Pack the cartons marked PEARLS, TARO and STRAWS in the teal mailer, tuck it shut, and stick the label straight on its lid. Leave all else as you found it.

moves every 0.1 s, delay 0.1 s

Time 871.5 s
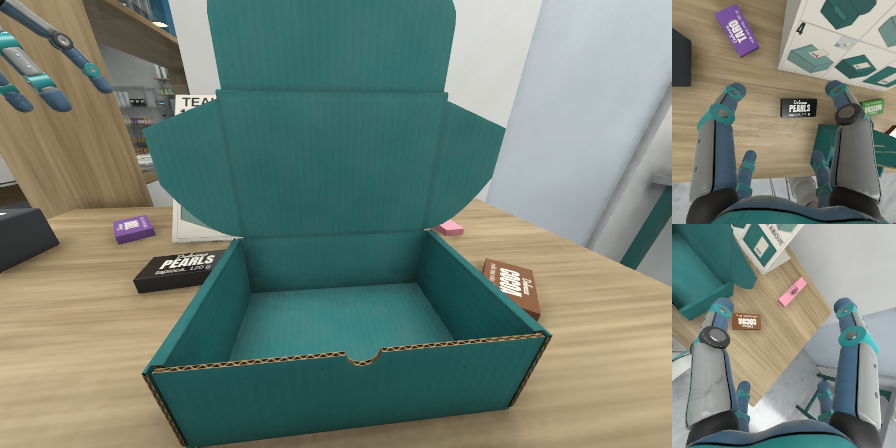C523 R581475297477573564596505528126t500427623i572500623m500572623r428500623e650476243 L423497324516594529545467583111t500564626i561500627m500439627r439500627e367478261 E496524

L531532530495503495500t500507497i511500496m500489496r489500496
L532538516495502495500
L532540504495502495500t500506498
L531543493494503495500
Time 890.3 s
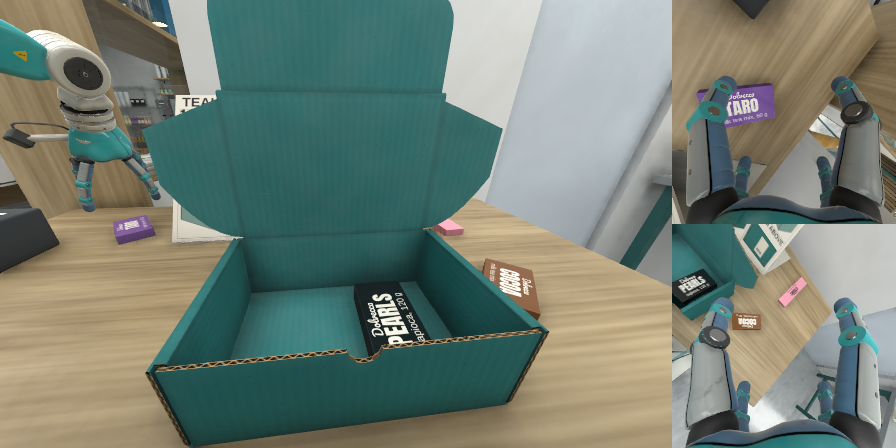C523 R581475297477573564596505528126t500427623i572500623m500572623r428500623e650476243 L389532368472592528404472497126t500570623i570500623m500430623r430500623e388470283 E496524

hold
L500498499
hold
L500504498t500492500i492500500m500509500r510500501
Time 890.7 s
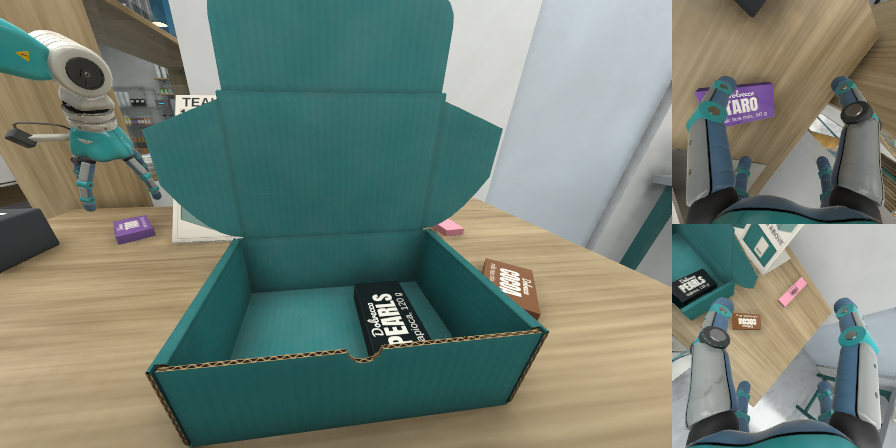C523 R581475297477573564596505528126t500427623i572500623m500572623r428500623e650476243 L389532368472592528404472497126t500570623i570500623m500430623r430500623e388470283 E496524

L501514497t500488500i488500500m500512500r513500501
L502522497i489500500m500512500r512500500
L502525497t500493500i489500500m500511500r511500500
L501523497t500495500i489500500m500512500r511500500
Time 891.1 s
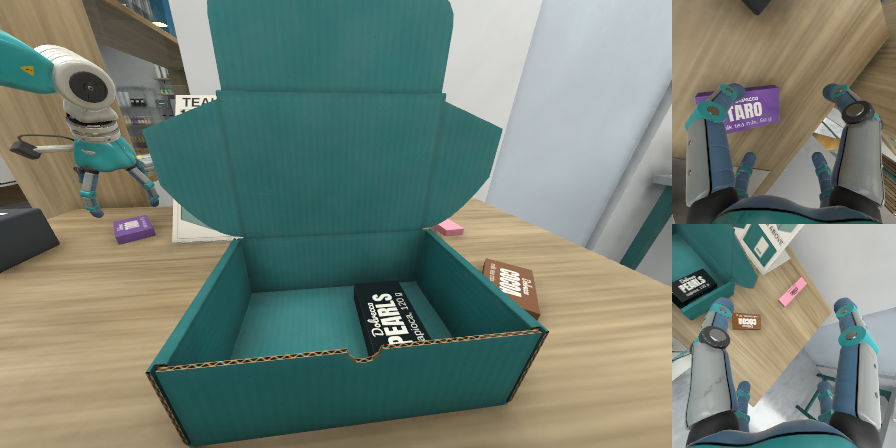C523 R581475297477573564596505528126t500427623i572500623m500572623r428500623e650476243 L390540367472592528404472497102t500558623i558500623m500442623r443500623e388475283 E496524

L500518498t500496500i489500500m500512500r512500500
L500512499t500495500i491500500m500504500r504500500
L500507499t500493500i496500500m500505500r505500500
L501505500t500491500i499500500m500500499
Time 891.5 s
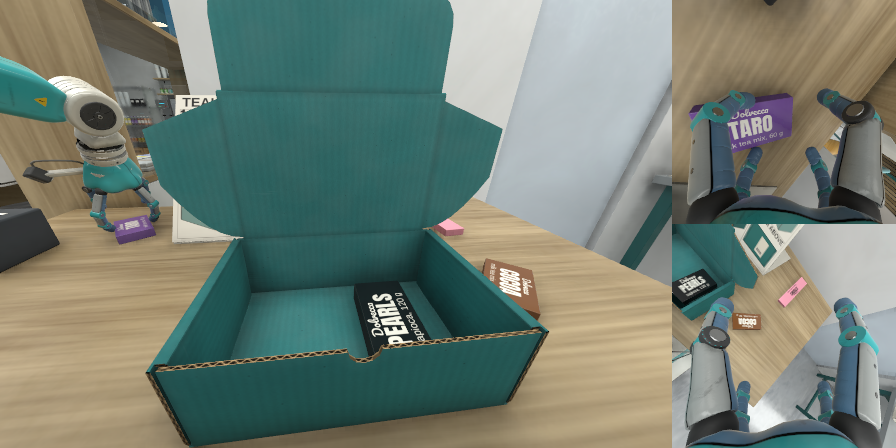C523 R581475297477573564596505528126t500427623i572500623m500572623r428500623e650476243 L390546366472592528404472497087t500553624i548500623m500453623r453500623e388477284 E496524

L501505500t500501500i495500500m500505500r505500500
L500504500t500497499i484500498m500515498r513500498
Lt500489498i472500495m500527495r524500494
L500501500t500482497i466500492m500533492r527500492
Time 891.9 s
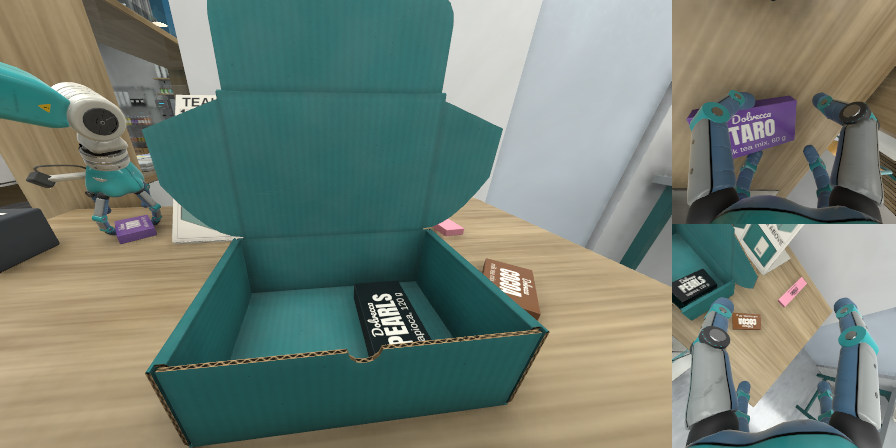C523 R581475297477573564596505528126t500427623i572500623m500572623r428500623e650476243 L390548366473592528404472497081t500548624i548500623m500454623r459500623e389478284 E496524

L500501500500500500500t500499500i496500500m500502500r490500501
Lt500506501r481500504
Li495500500m500503500
Li493500501m500504501
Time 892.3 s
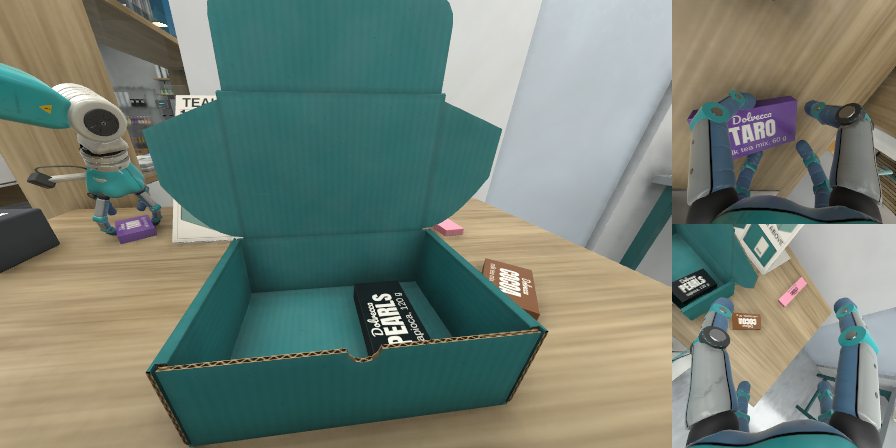C523 R581475297477573564596505528126t500427623i572500623m500572623r428500623e650476243 L390548367473592528404472497073t500540623i548500623m500453623r466500622e389479284 E496524

Lm500505501
Li491500500m500506500
L500498499m500507500
L500492499i490500500
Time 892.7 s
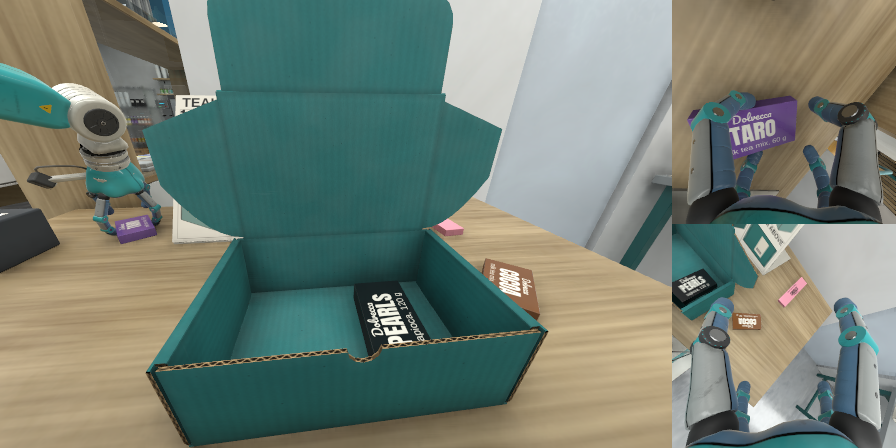C523 R581475297477573564596505528126t500427623i572500623m500572623r428500623e650476243 L390548367473592528404472497076t500543623i548500623m500453623r457500623e389479284 E496524

L500483499i489500499m500508500
L500472500m500509500
L500467500i489500499e497482497
L500468499i488500499m500511499e498480498
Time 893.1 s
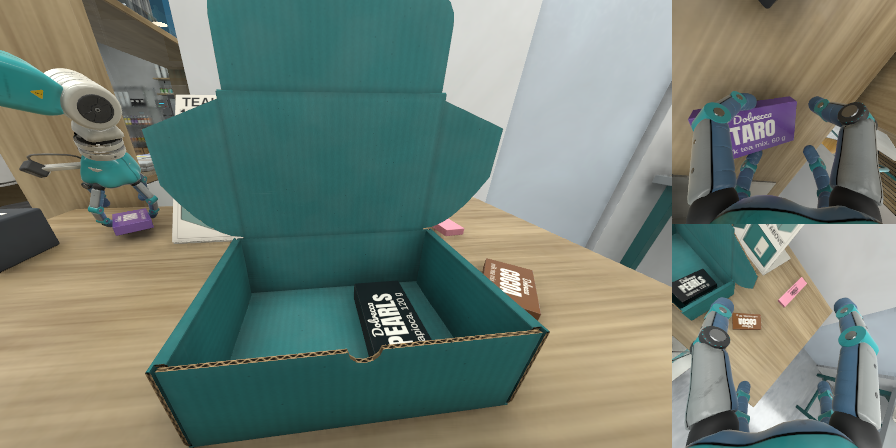C523 R581475297477573564596505528126t500427623i572500623m500572623r428500623e650476243 L390540367473592528404472497078t500543623i546500623m500452624r457500623e388473283 E496524

L500476499m500512499e499487499
L500488499i488500499m500513499
Li487500499m500513499
Lm500514499
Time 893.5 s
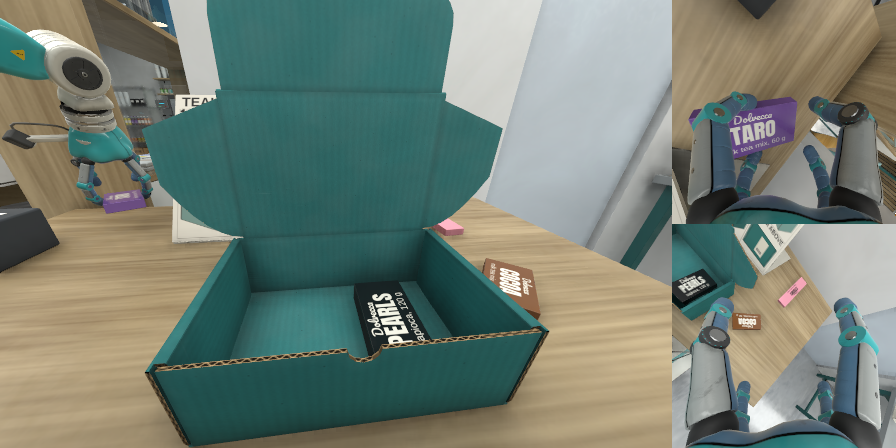C523 R581475297477573564596505528126t500427623i572500623m500572623r428500623e650476243 L390533366473592528404472497077t500543623i546500623m500452624r457500623e387470283 E496524

Li486500499m500515498
Lm500516498
L502491497500502500500m500516498
L505479492500504500500i485500498m500516498
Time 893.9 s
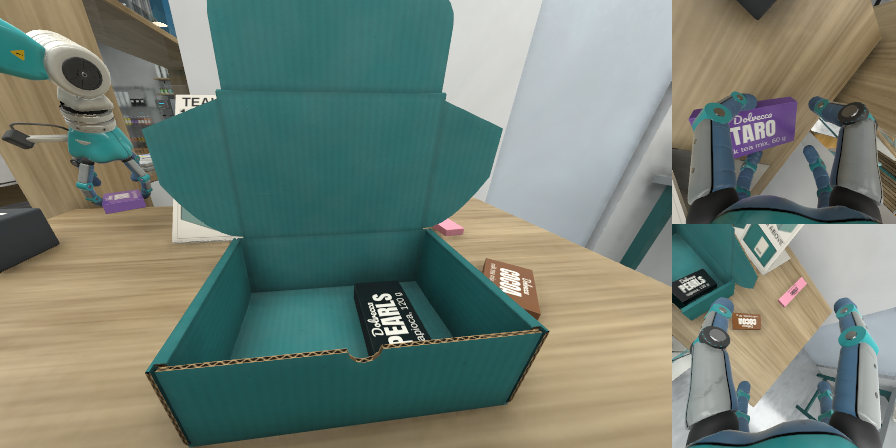C523 R581475297477573564596505528126t500427623i572500623m500572623r428500623e650476243 L390533366473592528404472498077t500543623i546500623m500453623r457500623e387469282 E496524

L510467484500505499500i484500498m500517498
L517459474499506499500
L523456467499507500500i483500497m500518497
L526457463499506500500
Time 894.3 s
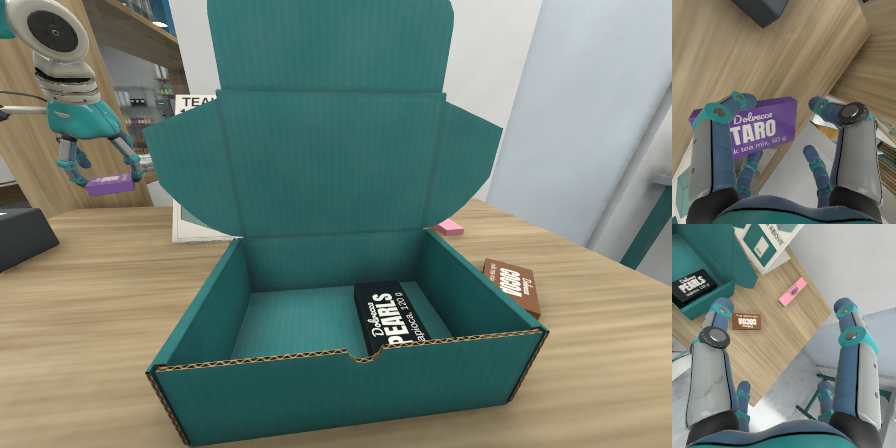C523 R581475297477573564596505528126t500427623i572500623m500572623r428500623e650476243 L394520360475592530404473505076t500543623i546500623m500453623r457500623e382462277 E496524

L527460461499505500500i482500497m500519497
L528462461499505499500m500519497
L530463461499505499500i481500497m500520497
L532464460499504500500i480500497
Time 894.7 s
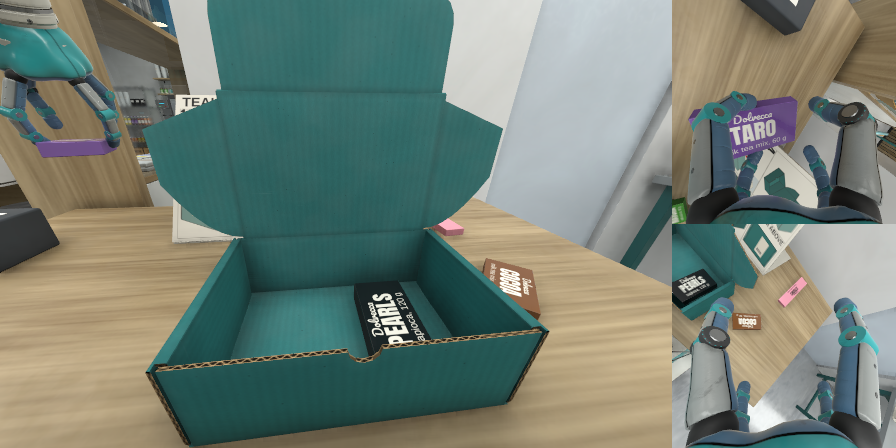C523 R581475297477573564596505528126t500427623i572500623m500572623r428500623e650476243 L408501342479593531405473514076t500543623i546500623m500454623r457500623e376451267 E496524

L533466460499504500500e501478489
L534467460500504500500m500521496e503479491
L536469460499504500500i479500496
L537472461499504499500m500522496
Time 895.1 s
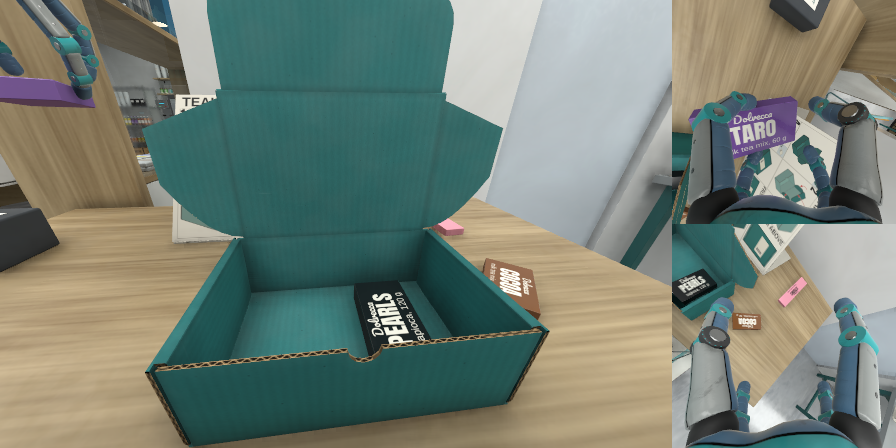C523 R581475297477573564596505528126t500427623i572500623m500572623r428500623e650476243 L422487325480592533406473520076t500543623i546500623m500454623r457500623e377442263 E496524

L540474462499505499500i478500496
L542477462499505500500m500523496
L544481463500505500500i477500496
L547486464500506500500
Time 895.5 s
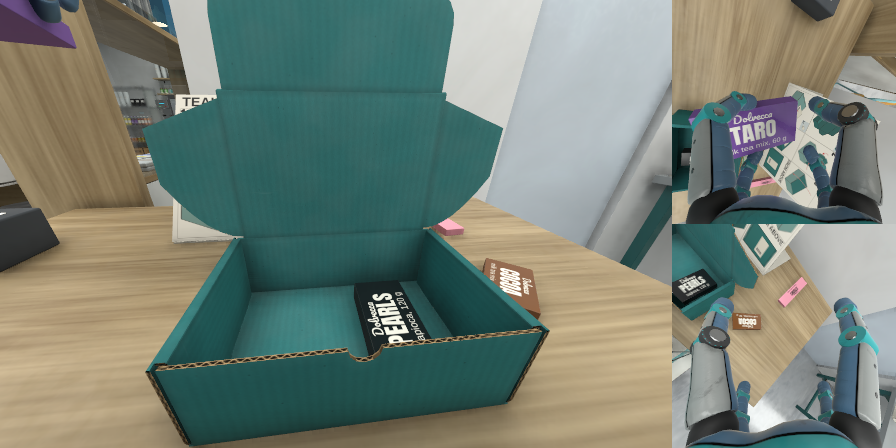C523 R581474297477573564596505528126t500427623i572500623m500572623r428500623e650476243 L440476309483593534407473527076t500543623i546500623m500454623r457500623e384434266 E496524

L550492467499506500500i476500496m500524496e533479515
L552499471499507500500e539481518
L553509477500507500500i475500495e543487521
L552519484500507499500m500525495
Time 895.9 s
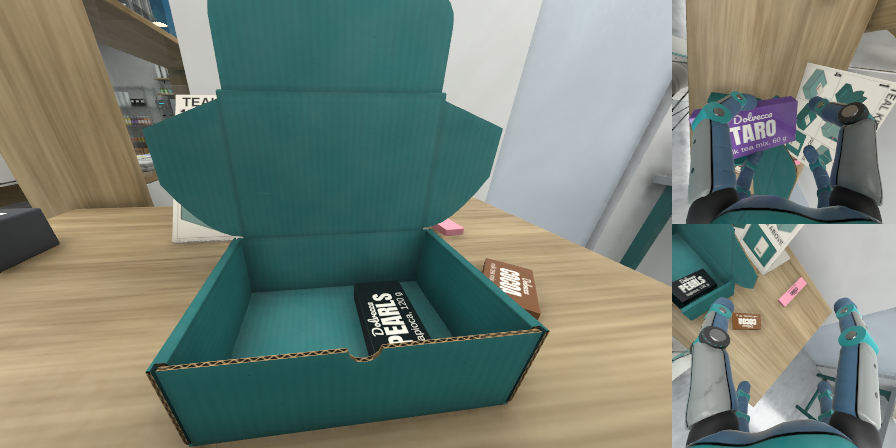C523 R581475297477573564596505528126t500427623i572500623m500572623r428500623e650476243 L462475295486593535411473536076t500543623i546500623m500454623r457500623e400427273 E496524

L549529492500507500500i474500495
L544537498500508500500m500526495
L537543504500508500500
L531548509501507499500i473500495m500527495
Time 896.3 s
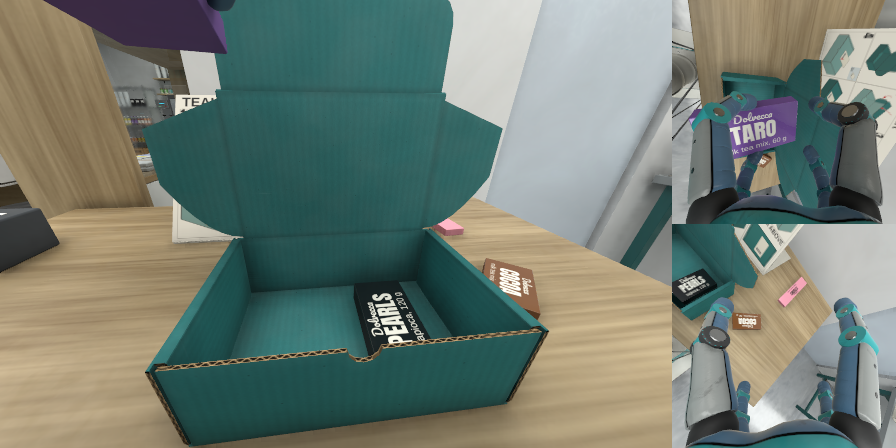C523 R581475297477573564596505528126t500427623i572500623m500572623r428500623e650476243 L483489293490592537415473546076t500543623i546500623m500454623r457500623e420431284 E496524

L523551513501507499500
L516553516501507500500i472500494
L509547515500506500500m500528494e510529514
L504535512500504500500i471500494e504521509
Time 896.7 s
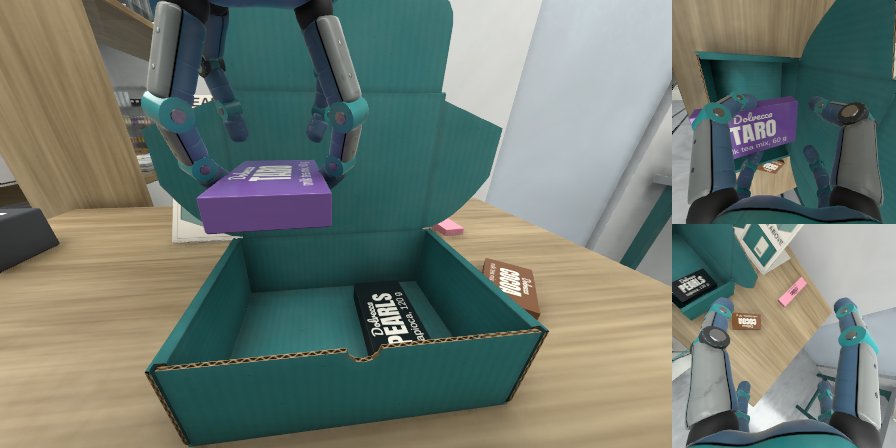C523 R581475297477573564596505528126t500427623i572500623m500572623r428500623e650476243 L492509298493592538420472553076t500543623i546500623m500454623r457500623e427441291 E496524

L500520508501503499500e499514505
L499507503m500529494e499504501
L499500500500500500500i470500493
L500498499
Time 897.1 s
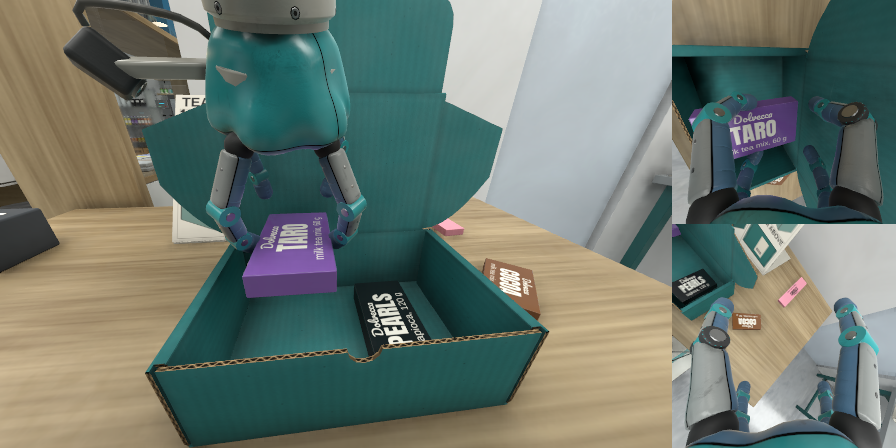C523 R581475297477573564596505528126t500427623i572500623m500572623r428500623e650476243 L493520302496592539422472556076t500543623i546500623m500454623r457500623e429447293 E496524

Lm500530493
Li469500493
L501503500m500531493
L502511500
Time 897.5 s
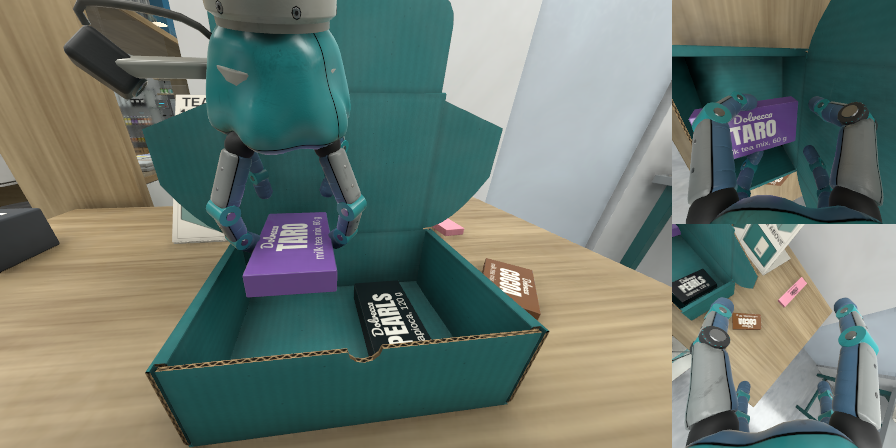C523 R581475297477573564596505528126t500427623i572500623m500572623r428500623e650476243 L493520302495592539422472556076t500543623i546500623m500454623r457500623e429447294 E496524

L501521500i468500492
L500531500500499500500m500532493
L500536500
L501537500i467500492m500532492
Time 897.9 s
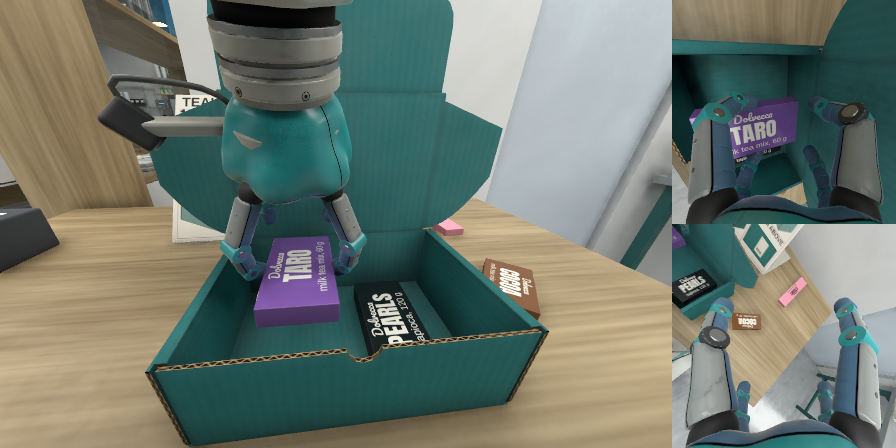C523 R581475297477573564596505528126t500427623i572500623m500572623r428500623e650476243 L494532302495592539422472556075t500543623i546500623m500454623r457500623e432456296 E496524

L500533499m500533492
L500525499
L500517499i466500491
L500510499m500534491
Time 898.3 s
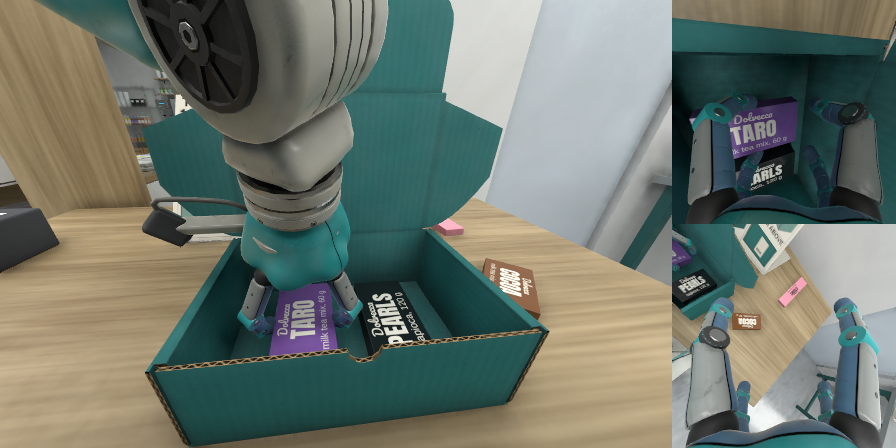C523 R581475297477573564596505528126t500427623i572500623m500572623r428500623e650476243 L494544302495592539422472555075t500543623i546500623m500454623r457500623e433463297 E496524

L500505499
Li465500491
Lm500534491
hold
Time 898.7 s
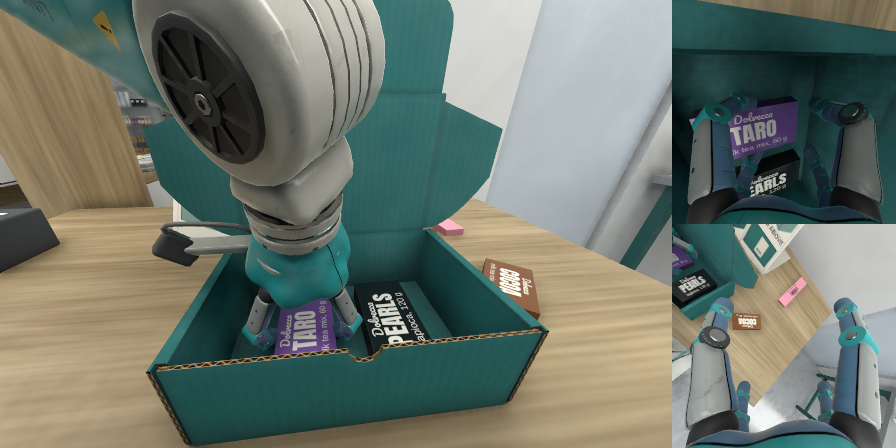C523 R581475297477573564596505528126t500427623i572500623m500572623r428500623e650476243 L494547302495592539422472555075t500543623i546500623m500455623r457500623e434466298 E496524

Li464500490
R501497507500499502500t500508500i492500500m500492500r508500500 Lt500509500i472500494m500527494r491500500
R504495521499497507500t500512500i488500500m500488500r512500500 L500498500t500515500i478500498m500521498r485500500e501495500
R506497537498495511500t500511500i489500500m500489500r511500500 Li480500499m500519499
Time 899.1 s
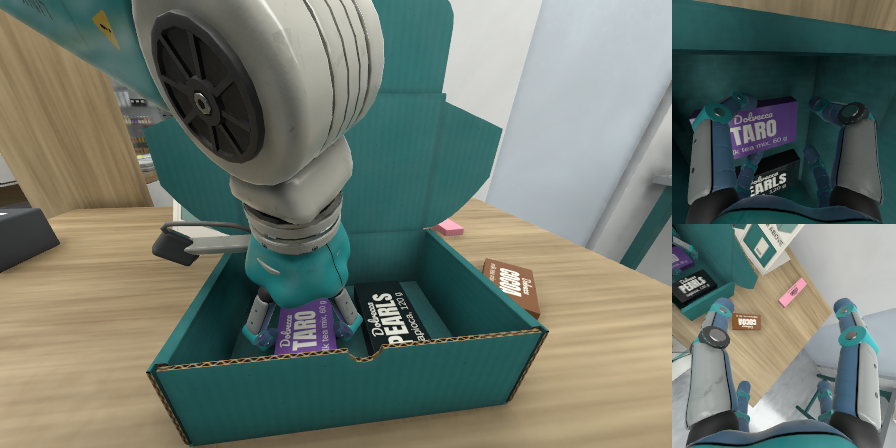C523 R582474299475573564595508529122t500432624i568500624m500568624r432500624e650477244 L494547302495592539422472556080t500548623i546500623m500454623r453500623e434465298 E496524

R507503551497492514500t500505501i497500501m500497501r503500501 L500498500i482500499m500517499
R503513557496491513500t500512502i479500502m500479502r521500502 Lt500502500i484500499m500515500r497500500
R498525556496491509500t500499499i498500499m500498499r503500499 Li486500499m500513500
R491533552497492504500t500498498i501500498m500501498r499500498e490511530 Li488500499m500511500
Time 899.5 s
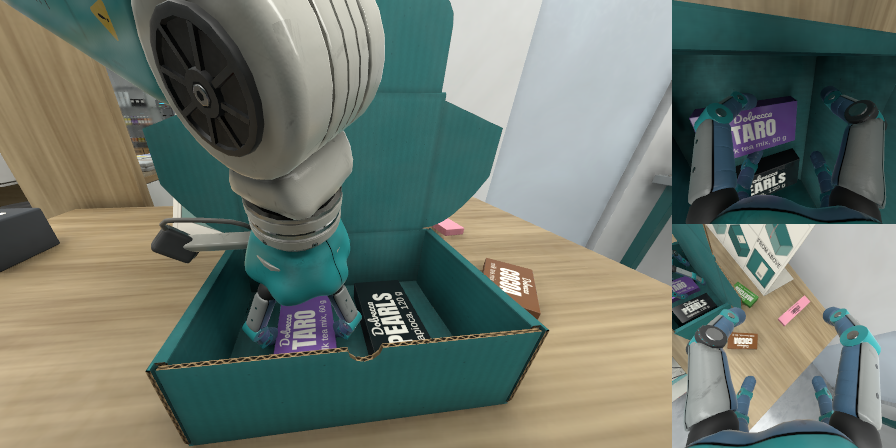C523 R583476318456570556589525537102t500442625i558500625m500558625r442500625e649480247 L494546302495592539422472555091t500558623i547500624m500454624r443500623e434464298 E496524

R485536548497492500500t500499499i499500499m500499499r501500499e484518540 L500498499i490500500m500508500
R480538546498492497500t500500499i504500499m500504499r496500499 Li492500500m500507500
R477539544499492494500 Li494500500m500505500
R475538542499492492500t500499500 L500498499i496500500m500503500
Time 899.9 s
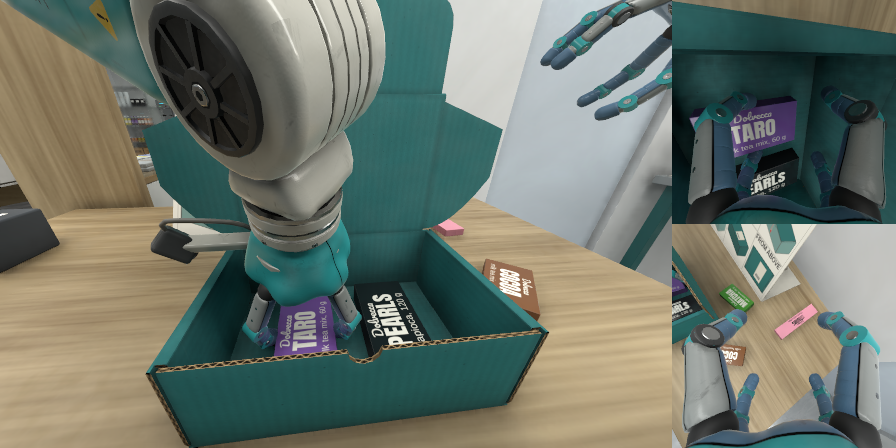C523 R577493340449572547584529547098t500442623i554500624m500554624r446500624e642487263 L494547302495592539422472555092t500558623i547500624m500453625r442500623e434464297 E496524

R475538542499492490500 L500497499i498500499m500501499
R475538543499492488500 L500494499i500500499m500499499
R475538543500491486500 L500488498i501500499m500498499
R476537543502490483500 L500478496i503500500m500497500
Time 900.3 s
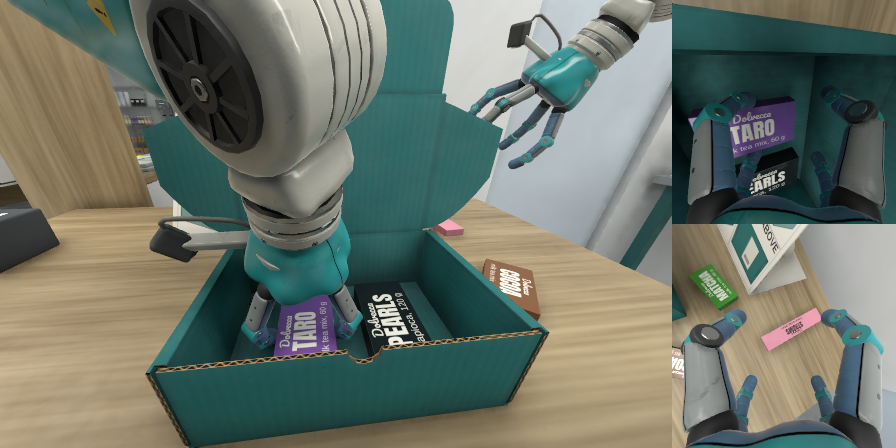C523 R566513361456581538580516558103t500441623i558500623m500558623r442500623e624494286 L494545302495592539422472555094t500558623i549500624m500451624r442500623e434463297 E496524

R478536543503489480500 L500467493i504500500m500496500
R482532542504488477500 L501458491i506500500m500494500
R487527538505487475500 L501454490i506500499m500494499
R493518530505489478500 L493455492498505501500i505500499e484470491
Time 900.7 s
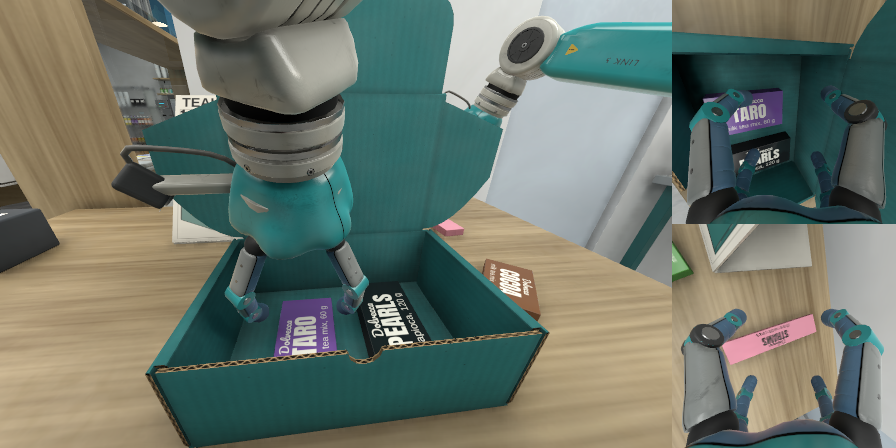C524 R558529380476590535569490571103t500441623i558500623m500558623r442500623e603491300 L494530299495592539421472555099t500558623i553500624m500446624r442500623e432453295 E496524

R498509520504492483500 L479459496494513502500e464474488
R499502511503495489500 L471459494493517502500i502500500e453476484
R499499504 L470454485494517502500
R500498500501500499500 L473451477496516502500
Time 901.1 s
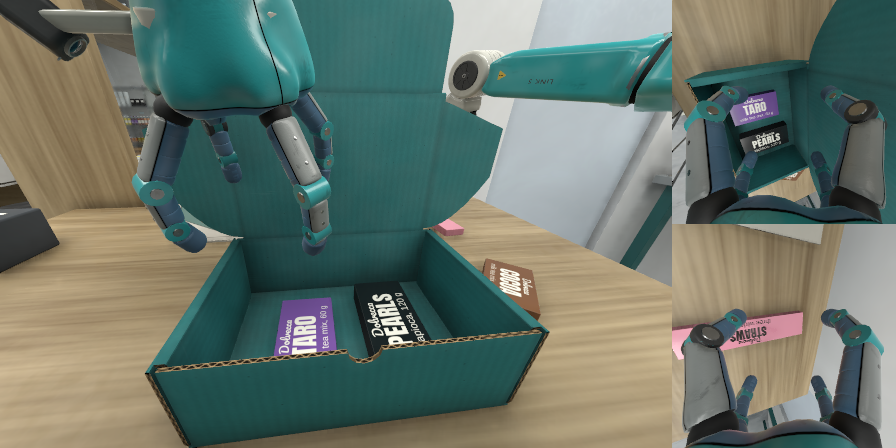C524 R557534388492592538557473578103t500441623i558500623m500558623r442500623e595489303 L485512296500595532434475571102t500558623i557500623m500443623r442500623e414441288 E496524

L474451473497515502500
L472452473498514501500
L470453475498515501500
L464458481499518502500
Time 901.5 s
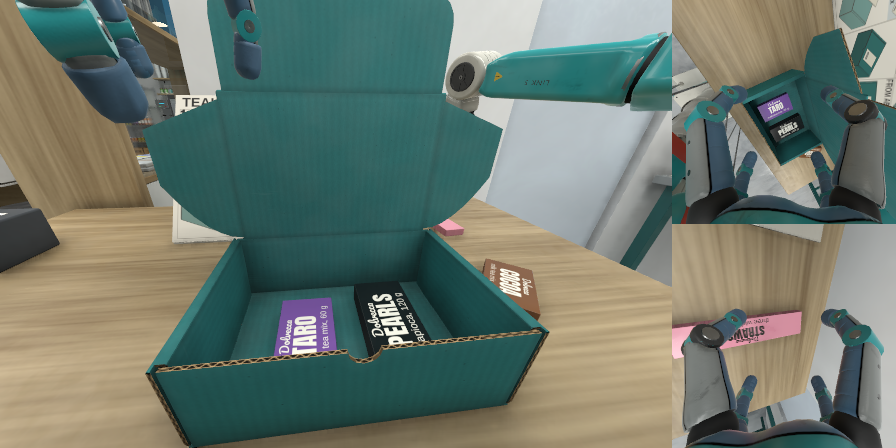C523 R557534388493592538557472577103t500441623i558500623m500558623r442500623e594489303 L473491285505596529453477585102t500558623i558500623m500442623r442500623e396432275 E496524

L456465491501521503500
L451481506502522504500
L452500522503521504500
L456514534504519504500e465527470
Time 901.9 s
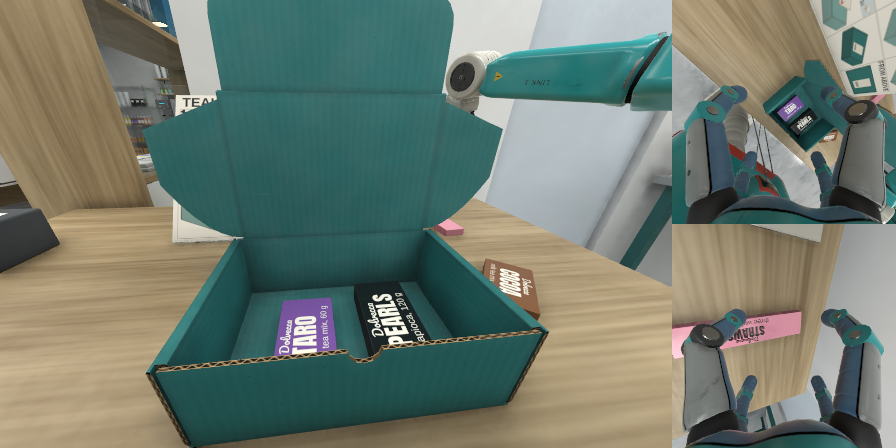C523 R557534388493592538557472577103t500441623i558500623m500558623r442500623e595489304 L454480284510595528482474595102t500558623i558500623m500442623r442500623e375439259 E496524

L460522538504517505500e475524477
L462525538505516506500e481522482
L463526539505516506500e485520486
L462524536506518507500e488516486
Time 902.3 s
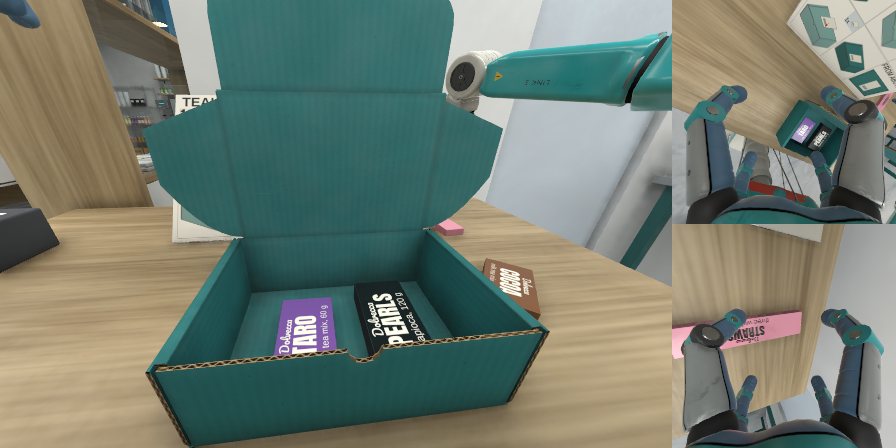C523 R557534388493592538557472577103t500441623i558500623m500558623r442500623e595489304 L436490301511594531509468594102t500558623i558500623m500442623r442500623e366449250 E496524

L458520532507520509500
L461511522507519509500
L472501509505515508500
L484496501504509506500
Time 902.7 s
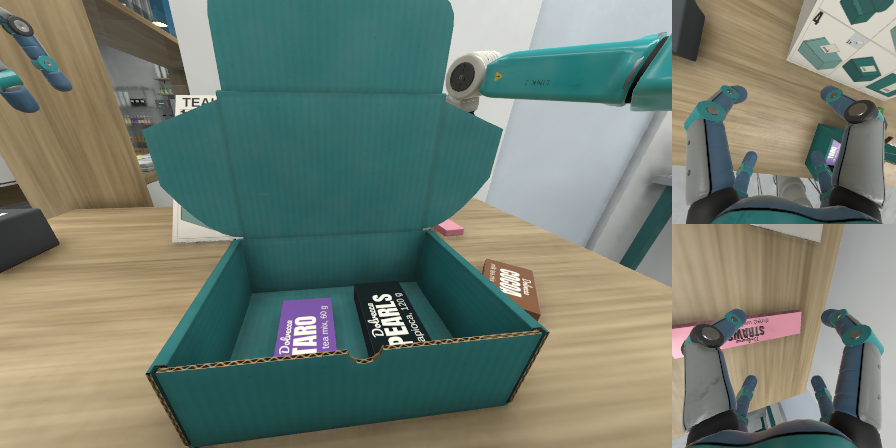C523 R557534388493592538557472577103t500441623i558500623m500558623r442500623e595489303 L419497313509593536538463585102t500558623i558500623m500442623r442500623e362453243 E496524

L494496499502504503500
hold
hold
hold
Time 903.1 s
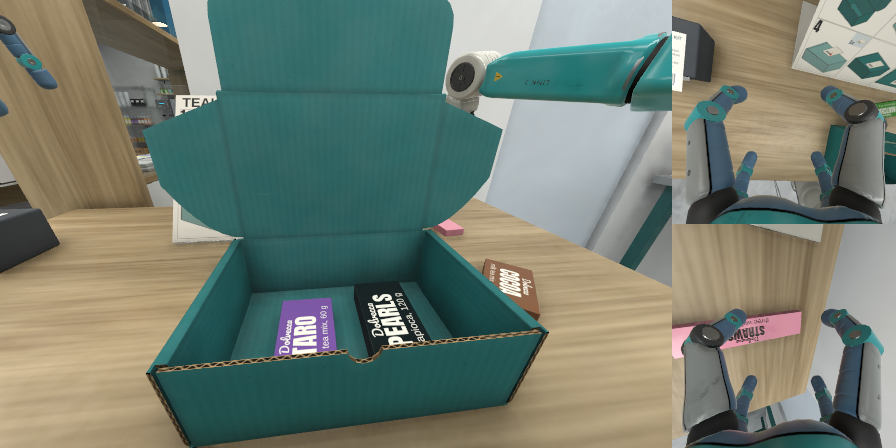C523 R557534388493592538557472577103t500441623i558500623m500558623r442500623e594489303 L416497313508592538544463582102t500558623i558500623m500442623r442500623e362452241 E496524

hold
R500497498
L500499499
hold
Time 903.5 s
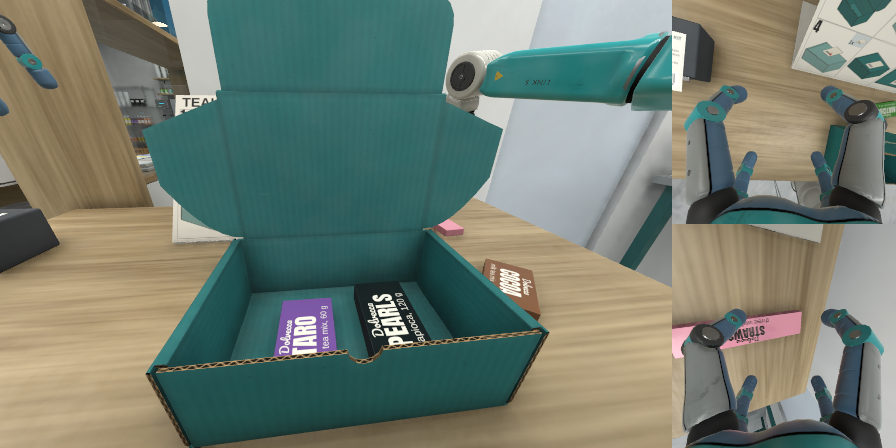C523 R557533388493592538557472577103t500441623i558500623m500558623r442500623e595489303 L416497313508592538544463582102t500558623i558500623m500442623r442500623e362453241 E496524

hold
R500508498t500510500i492500500m500492500r508500500
R500519497t500513500i488500500m500488500r512500500
R500524497500499500500t500511500i488500500m500488500r512500500
R500524498t500506500i488500500m500488500r512500500
